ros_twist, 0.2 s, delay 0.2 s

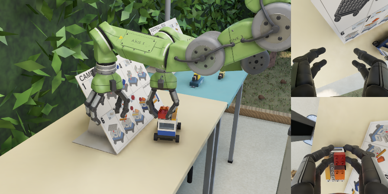R 356 65 122, -8 15 -99, 90 43 0, 25, tips 19 -21 147, 18 20 147, -18 21 147, -18 -22 147. L 452 244 160, 2 0 -100, -38 -93 0, 71, tips 18 43 146, 18 -43 145, -18 -43 145, -18 43 145. Base. Camera -162 934 629, 51 -76 -40, -83 -56 0

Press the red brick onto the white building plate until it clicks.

right_twist: {linear: {x: 0.000, y: 0.000, z: -0.006}, angular: {x: 0.00, y: 0.00, z: 0.00}}
right_gripper: {position: 0.037}
right_thumb: {thumb_x: 0.000, thumb_y: -0.037, thumb_z: -0.001}
right_index: {index_x: 0.000, index_y: 0.039, index_z: 0.000}
right_middle: {middle_x: 0.000, middle_y: 0.039, middle_z: 0.004}
right_ring: {ring_x: 0.000, ring_y: -0.040, ring_z: 0.000}
left_twist: {linear: {x: 0.000, y: 0.000, z: 0.000}, angular: {x: 0.00, y: 0.00, z: 0.00}}
left_gripper: {position: 0.071}
left_thumb: {thumb_x: 0.000, thumb_y: 0.000, thumb_z: 0.000}
left_index: {index_x: 0.000, index_y: 0.000, index_z: 0.000}
left_middle: {middle_x: 0.000, middle_y: 0.000, middle_z: 0.000}
left_ring: {ring_x: 0.000, ring_y: 0.000, ring_z: 0.000}
cmd_vel: {linear: {x: 0.000, y: 0.000}, angular: {z: 0.00}}
